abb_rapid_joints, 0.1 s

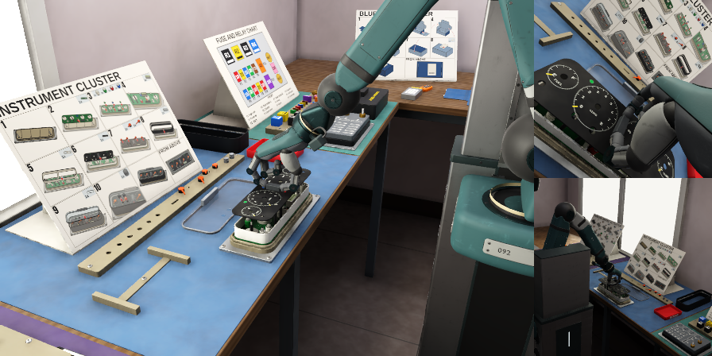R joints 89 11 135 -5 0, 85 -448 72, 0 -2 -100, 2 -100 2, 15, tips 18 26 107, 17 66 108, 6 45 63. Torso joints 506. Base. Camera 882 -103 514, -82 -37 -43, -41 91 -1
MoveAbsJ [88.7,11.4,135.0,-4.6,0.1], vmax, fine, tool0;
g_MoveTo 14.7;
Set_thumb [17.8,25.6,107.0];
Set_index [17.3,66.1,107.8];
Set_middle [6.4,44.6,62.6];
Set_torso [505.5];
Set_base [0.0,0.0,0.0];

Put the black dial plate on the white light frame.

MoveAbsJ [88.6,12.7,135.4,-6.3,0.2], vmax, fine, tool0;
g_MoveTo 0.0;
Set_thumb [18.0,33.4,103.3];
Set_index [18.6,57.3,104.1];
Set_middle [6.3,44.6,62.5];
Set_base [-0.2,0.0,0.0];
